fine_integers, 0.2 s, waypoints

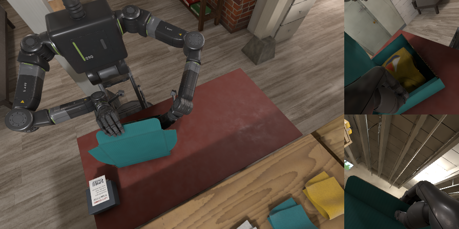R 508 -15 306, 93 18 -32, 33 2 95, 0, tips 15 40 124, 21 55 126, 4 52 125, -12 52 121, -27 50 109. L 461 165 78, 1 0 -100, 17 99 0, 0, tips 13 -44 123, 21 -47 124, 4 -47 123, -13 -48 122, -28 -50 109. Base. Camera 853 83 932, -45 16 -88, 42 91 -5
50780,-1471,30553,13680,15890,11729,0,1542,3982,12403,2072,5538,12557,392,5152,12508,-1191,5191,12096,-2746,5040,10896,46136,16533,7785,2661,31219,-15,0,1287,-4399,12278,2144,-4653,12426,386,-4674,12295,-1253,-4788,12172,-2781,-4999,10911,0,0,0

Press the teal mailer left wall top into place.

51167,-1775,30474,13279,15826,11951,0,1641,5086,12001,2073,4529,12155,432,4683,12264,-1188,5185,12097,-2734,4900,10845,45268,16534,7257,2416,31342,-25,0,1719,-6019,11580,1954,-3775,11989,453,-4554,12323,-1249,-4909,12161,-2783,-5094,10933,-11,11,1
